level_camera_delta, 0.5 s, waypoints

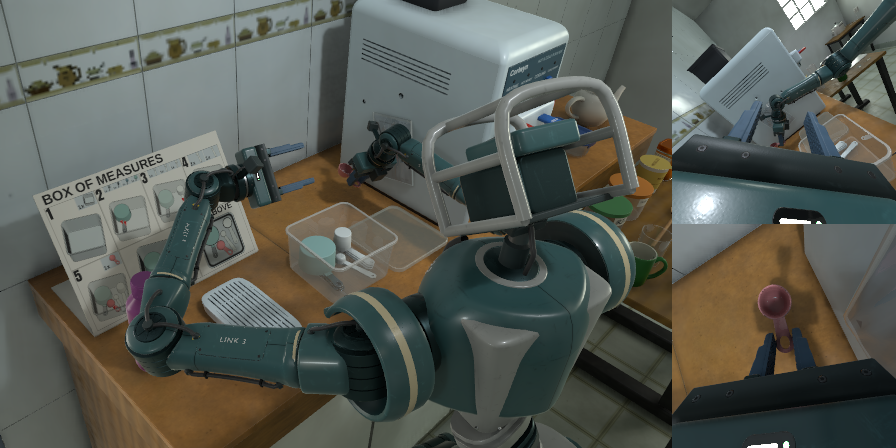R 110 881 1399, -36 83 42, 83 9 55, 24. L -26 634 1052, 84 0 55, 34 79 -51, 60. Base. Camera 956, 4 59 80, 100 -6 0

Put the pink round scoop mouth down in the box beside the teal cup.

R483412373453497545487 L500500500 B500500500
